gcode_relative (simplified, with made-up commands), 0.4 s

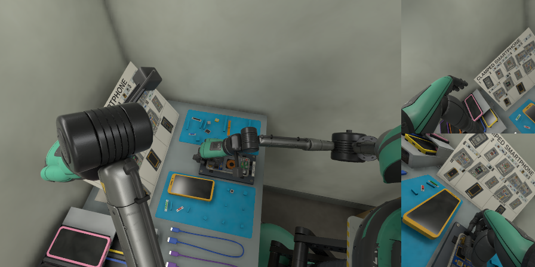R 489 -214 868, 11 2 -99, 98 16 12, 3, tips 17 35 103, 18 62 108, 6 43 74, -9 40 66, -21 39 60. L 599 40 1255, 0 0 -100, -100 0 0, 96, tips 15 12 123, 21 -106 124, 4 -106 125, -13 -107 122, -28 -104 102. Base. Camera 377 127 1617, 20 -51 -84, -94 -35 -1

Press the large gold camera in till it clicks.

T1 G91 G1 X-0.3 Y0.1 Z6.5 A0.0 B0.0 C0.0 S5.7
T1 M100 (thumb) 0.2 -2.0 1.1
